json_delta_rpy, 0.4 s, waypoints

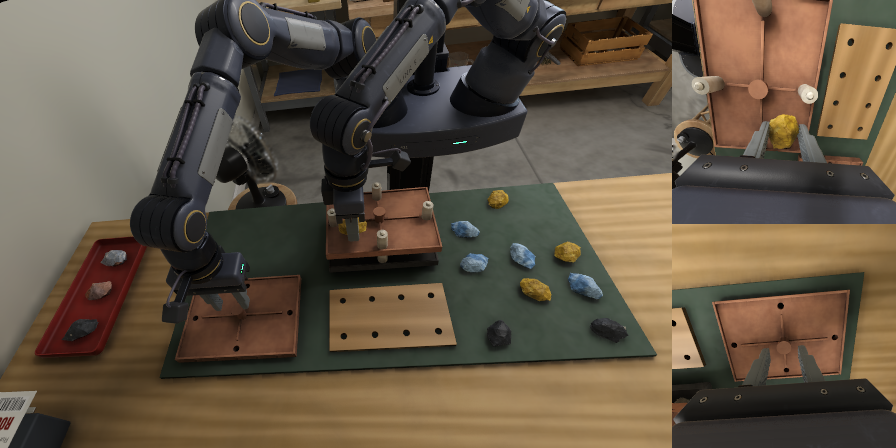R 596 -443 81, 0 0 -100, 1 -100 0, 39. L 465 -217 113, 0 0 -100, 100 0 0, 40. Base. Camera 875 -195 615, -64 -8 -77, 0 99 -11

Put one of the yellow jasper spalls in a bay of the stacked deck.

{"right": {"position": {"x": -0.6, "y": 0.1, "z": 0.5}, "rotation": {"roll": 0.0, "pitch": 0.1, "yaw": -0.7}}, "left": {"position": {"x": 0.0, "y": 0.0, "z": -22.0}, "rotation": {"roll": -0.1, "pitch": -0.1, "yaw": -0.2}, "grip": 0.28}, "base": {"forward": -0.1, "left": 0.2, "turn_left": 0.0}}
